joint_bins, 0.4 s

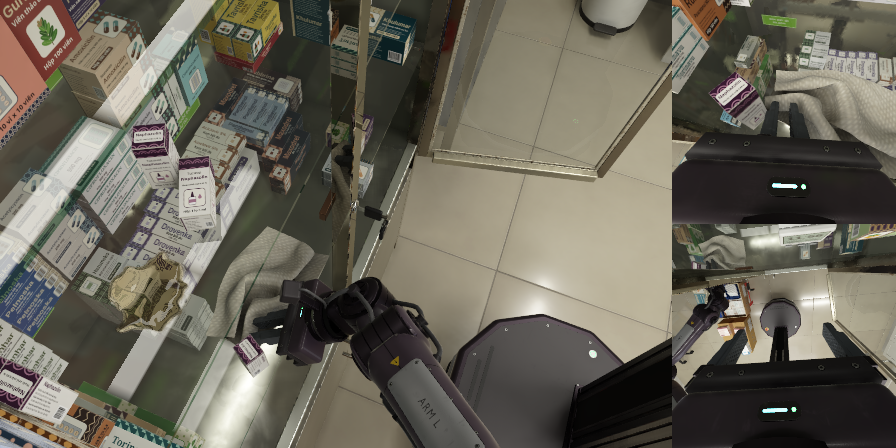R joints 155 8 -132 84 -77 66 148, 476 -84 521, 0 0 -100, 0 -100 0, 110. L joints 54 43 -99 83 0 -53 -81, 613 252 18, 74 23 -64, 20 -97 -12, 15. Torso joints 903. Camera 409 448 833, 18 -44 -88, -92 -38 0

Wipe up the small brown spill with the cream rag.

127 127 127 127 128 129 127 255 128 124 128 125 128 128 127 54 128
